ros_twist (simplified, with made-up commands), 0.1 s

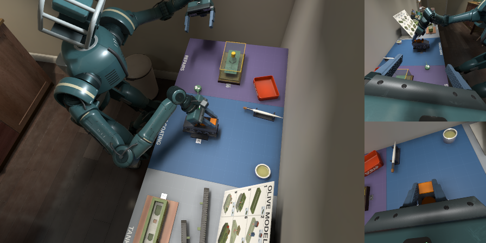R 595 -145 913, 67 1 -74, 0 -100 -2, 34. L 450 246 1048, 11 -93 -34, -95 0 -32, 110. Base. Camera 690 -667 1849, -20 46 -87, 96 25 -9

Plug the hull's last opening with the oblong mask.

right_twist: {linear: {x: -0.004, y: -0.001, z: -0.024}, angular: {x: 0.01, y: 0.11, z: 0.00}}
right_gripper: {position: 0.031}
left_twist: {linear: {x: 0.000, y: 0.000, z: 0.000}, angular: {x: 0.00, y: 0.00, z: 0.00}}
left_gripper: {position: 0.110}
cmd_vel: {linear: {x: 0.000, y: 0.000}, angular: {z: 0.00}}
